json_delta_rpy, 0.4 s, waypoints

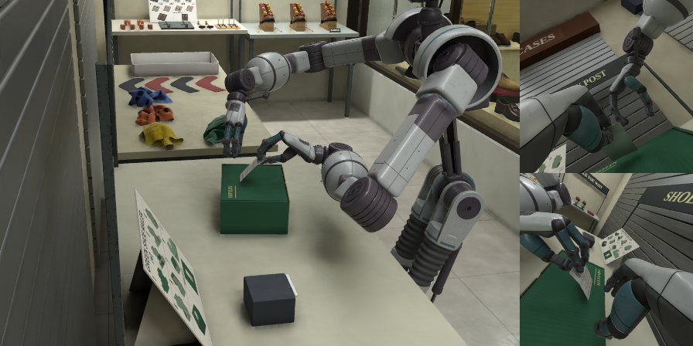R 648 -99 199, 4 15 -99, 26 95 16, 62, tips 21 17 154, 30 99 154, 6 99 154. L 557 -24 203, 87 -2 -50, -50 0 -87, 0, tips 22 -47 152, 30 -63 154, 6 -65 153. Base. Camera 693 1938 945, -6 -92 -38, -100 5 3

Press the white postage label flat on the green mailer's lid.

{"right": {"position": {"x": 1.4, "y": 55.4, "z": -13.0}, "rotation": {"roll": 0.0, "pitch": -0.1, "yaw": 0.0}, "thumb": {"thumb_x": 0.2, "thumb_y": -0.4, "thumb_z": -0.8}, "index": {"index_x": 0.0, "index_y": 0.2, "index_z": 0.0}, "middle": {"middle_x": 0.0, "middle_y": 0.1, "middle_z": 0.0}}, "left": {"position": {"x": 7.9, "y": -0.7, "z": -37.2}, "rotation": {"roll": -0.1, "pitch": 0.0, "yaw": -0.3}, "thumb": {"thumb_x": 0.3, "thumb_y": -6.7, "thumb_z": -2.2}, "index": {"index_x": -0.5, "index_y": 4.0, "index_z": -1.4}, "middle": {"middle_x": 0.1, "middle_y": 2.5, "middle_z": -1.4}}, "base": {"forward": 0.0, "left": 0.1, "turn_left": 0.0}}
